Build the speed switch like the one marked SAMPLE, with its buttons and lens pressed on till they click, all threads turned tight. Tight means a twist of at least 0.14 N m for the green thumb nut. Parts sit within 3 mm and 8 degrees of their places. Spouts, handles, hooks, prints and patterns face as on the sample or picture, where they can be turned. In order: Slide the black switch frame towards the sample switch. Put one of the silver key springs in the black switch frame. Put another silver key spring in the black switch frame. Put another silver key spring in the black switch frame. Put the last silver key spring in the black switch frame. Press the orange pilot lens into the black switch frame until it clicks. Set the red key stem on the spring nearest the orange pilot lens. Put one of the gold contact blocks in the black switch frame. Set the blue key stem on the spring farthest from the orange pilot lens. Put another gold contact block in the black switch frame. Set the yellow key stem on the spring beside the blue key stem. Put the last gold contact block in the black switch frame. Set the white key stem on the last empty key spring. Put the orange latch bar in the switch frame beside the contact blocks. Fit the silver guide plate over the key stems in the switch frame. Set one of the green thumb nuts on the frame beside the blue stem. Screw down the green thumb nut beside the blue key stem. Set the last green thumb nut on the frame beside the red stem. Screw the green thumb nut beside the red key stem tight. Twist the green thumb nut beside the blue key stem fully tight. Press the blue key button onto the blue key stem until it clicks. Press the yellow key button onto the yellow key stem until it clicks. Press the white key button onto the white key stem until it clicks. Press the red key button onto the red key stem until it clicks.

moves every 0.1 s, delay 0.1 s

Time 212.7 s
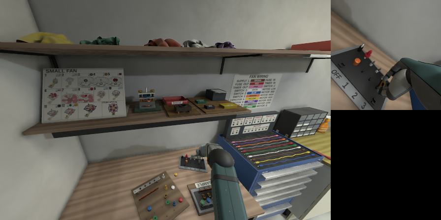C523 R574696435508600498509501600011t515528624i515564625m506545564e556590335

R503513501
R501506500
R500502500
R500501500
hold
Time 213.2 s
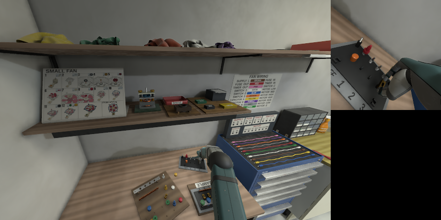C523 R576701436509600499509500600011t515528624i515564625m506545564e558596337

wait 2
R500503500
R501506500
R501508500
R500507500
R500507500
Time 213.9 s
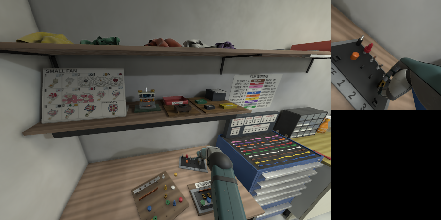C523 R576703436509600499510500600011t515528624i515564625m506545564e558598338

R500507500
R500505500
hold
R500500500
hold
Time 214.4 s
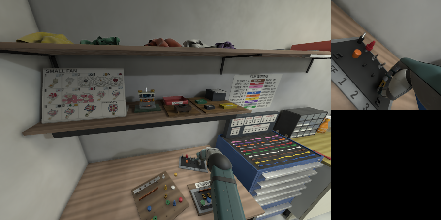C523 R576706436509600499510500600012t515528624i515564625m506545564e558600339

Rt500508498i501493498m500500499
Rt500503500i500497500m500500499
Rt500499500i500501500m500500501
Rt500497500i500503500m500500501
Rt500496500i500503500
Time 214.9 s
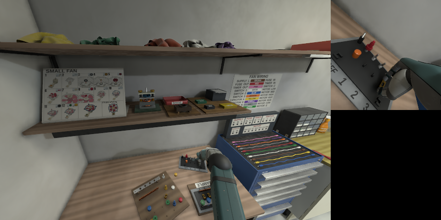C523 R576706436509600499510500600013t515527624i515565626m506545563e558600339

hold
Rt500499500i500503500m500500502
Rm500498504
Rm500499507
Rt500499500m500499507
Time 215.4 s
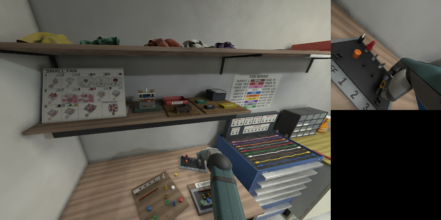C523 R576706436509600499510500600018t515524624i515569625m506544566e558600339

R500498500m500500503
R500489500m500500502
R498479498i500499500m500501503
R490472488t501508498i501491498m500501502
R481472476500499501500t500503500i500497500m500500502
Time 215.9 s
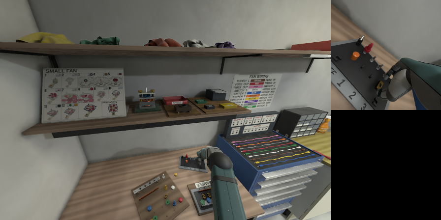C523 R576702436509600499509500600019t515523624i515570625m506543572e558596337

R474482466500498501500t501512498i501489498m500500499
R469494460499498501500t499499501i499502501m500500501
R466500458499497502500t500507499i501492498m500500499
R466501457499497502500t499495501i499505501m500500501
R465501456499497502500t500496501
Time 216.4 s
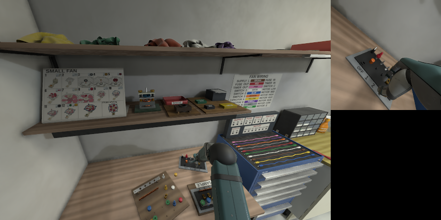C523 R562694418507600500506500600008t515530624i516563625m506543573e551577329

R466500457500496502500
R465500458500496501500
R465501458499495501500i500501500
R465501457499495502500
R465500457499495502500
